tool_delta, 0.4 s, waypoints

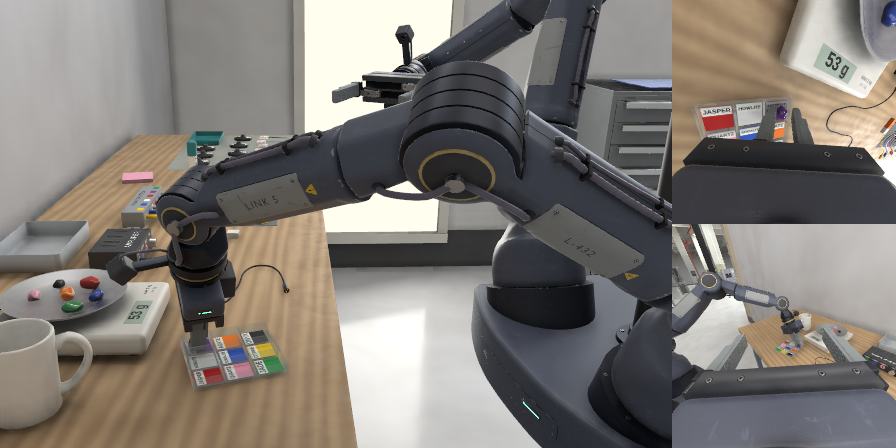R 57 139 1030, -52 7 -85, -86 1 52, 110. L -179 410 746, -14 91 39, -32 -41 85, 22. Camera 435, 0 32 95, 100 -1 0

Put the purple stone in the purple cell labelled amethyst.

R500500500500500500500 L501503473500500500517
